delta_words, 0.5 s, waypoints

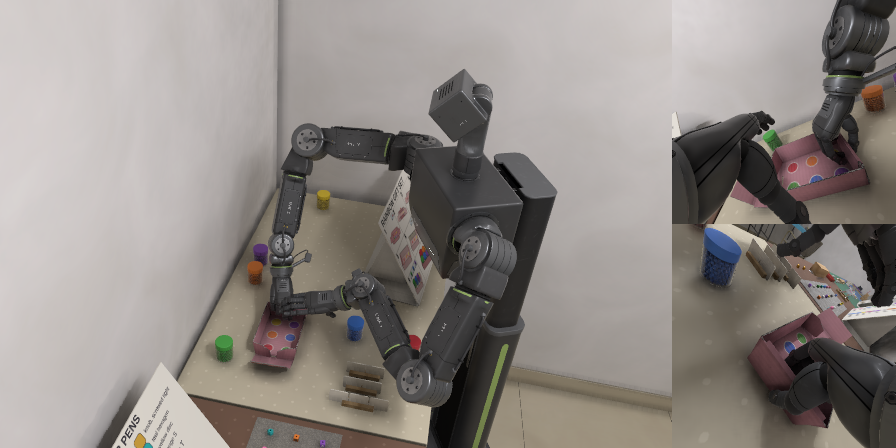R -59 1318 1362, -1 100 7, 13 7 -99, 12, tips 13 26 104, 19 55 105, 5 46 106, -8 34 56, -18 32 50. L -3 1222 1273, -34 91 24, 94 32 9, 81, tips 12 31 89, 18 -110 90, 3 -110 91, -11 -111 88, -26 -105 70. Base. Camera 1335, 4 59 81, 100 -6 0

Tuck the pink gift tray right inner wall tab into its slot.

R right 0 tipaway 0 close 12t506541476i497477490m498480486r500500497l502501497 L right 13 up 4 away 16 tipnear 2 cw 1 tipleft 6t501500500i500500500m501499500r500500501l500499499 B500500500
